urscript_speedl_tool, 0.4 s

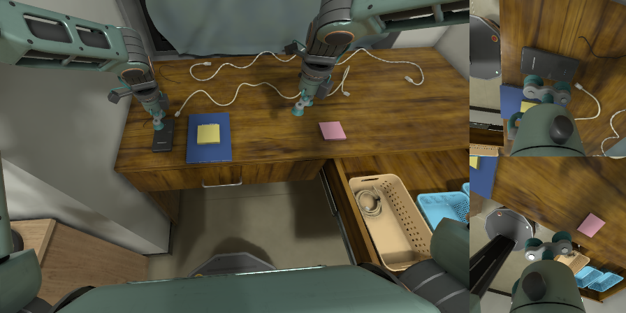R 179 421 424, -1 100 -1, 67 1 75, 40. L -245 516 464, -1 100 1, -6 -1 100, 40. Camera 1373, -1 85 53, 100 1 0

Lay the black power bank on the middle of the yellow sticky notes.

speedl(in_tool([0.004, -0.001, 0.000, 0.00, 0.00, 0.00]), a=5) # right
rq_move(0) # right
speedl(in_tool([0.000, 0.001, 0.001, 0.00, 0.00, 0.00]), a=5) # left
rq_move(0) # left
